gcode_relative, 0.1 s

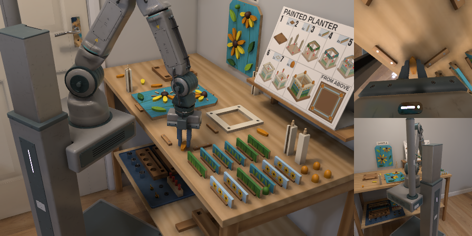R 170 -347 18, 0 0 -100, 39 -92 0, 19. Base. Camera -777 -992 739, 72 51 -48, 58 -82 -1

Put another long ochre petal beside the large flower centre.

G91 G1 X4.2 Y4.6 Z15.4 A0.0 B0.0 C0.0 S0.0
